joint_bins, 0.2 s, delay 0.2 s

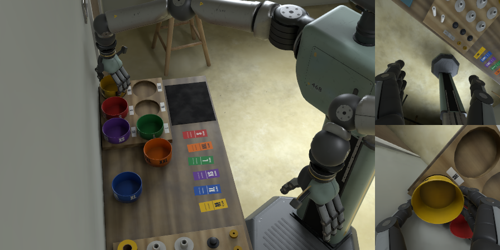R joints 89 69 -125 37 -66 28 -43, 405 -768 885, 1 1 -100, -30 96 0, 92, tips 0 -55 145, 23 51 147, 0 55 146, -23 50 147. L joints 144 36 -123 118 -72 38 -104, 448 185 1183, 0 0 -100, 0 -100 0, 126, tips 0 76 145, 23 -74 147, 0 -74 147, -23 -74 147. Torso joints 780. Base. Camera 1073 473 2172, -43 -51 -74, -76 65 0

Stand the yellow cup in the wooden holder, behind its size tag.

124 127 129 127 131 129 129 156 128 128 128 128 128 128 128 128 128 128 128 128 128 128 128 128 128 128 128 255 128 128 128 128 128 128 128 128 128 128 128 128 128 128 128 128
